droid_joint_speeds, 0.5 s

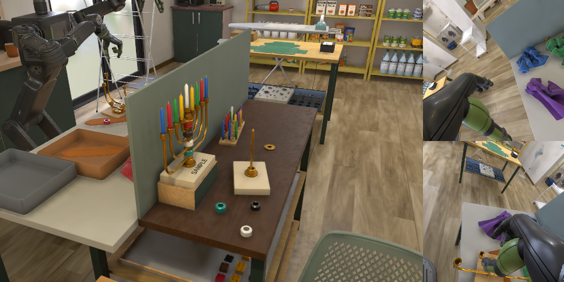R joints 82 41 -66 119 -97 74 -146, 404 -40 1089, -14 11 -98, 68 74 -1, 26, tips 15 18 124, 15 75 125, 6 44 74, -10 41 66, -21 39 59. L joints 112 43 -70 84 78 -98 39, 539 238 1287, 0 0 -100, -100 0 0, 96, tips 15 12 123, 21 -106 124, 4 -106 125, -13 -107 122, -28 -104 102. Torso joints 451. Base. Camera 1173 -1851 1542, -12 89 -45, 99 14 0

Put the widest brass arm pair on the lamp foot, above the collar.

[0.00, 0.00, 0.00, 0.00, 0.00, 0.00, 0.00, 0.73, 0.000, 0.000, 0.000, 0.000, 0.000, 0.000, 0.000, 0.000, 0.000, 0.000, 0.000, 0.000, 0.000, 0.000, 0.000, 0.00, 0.00, 0.00, 0.00, 0.00, 0.00, 0.00, 0.00, 0.000, 0.000, 0.000, 0.000, 0.000, 0.000, 0.000, 0.000, 0.000, 0.000, 0.000, 0.000, 0.000, 0.000, 0.000, 0.000, 0.017, -0.199, 0.242]
